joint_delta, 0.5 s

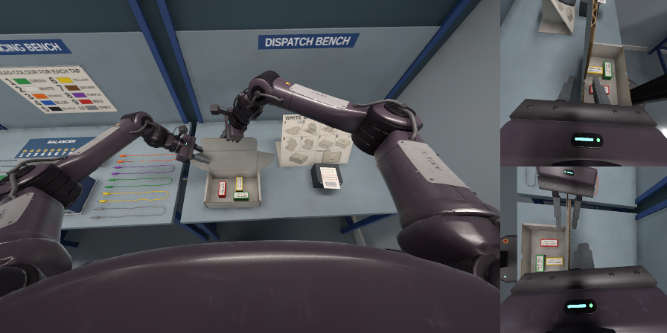R joints 78 16 -85 75 -57 -3 45, 578 89 288, 18 51 -84, 97 8 25, 0. L joints 58 43 -71 62 -65 31 14, 548 167 197, -2 -77 -64, -100 1 2, 34. Torso joints 945. Base. Camera 127 -2 791, 53 -2 -85, -3 -100 0

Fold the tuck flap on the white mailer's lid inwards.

R500501500500500500500500 L499501502502502497503500 B500500500
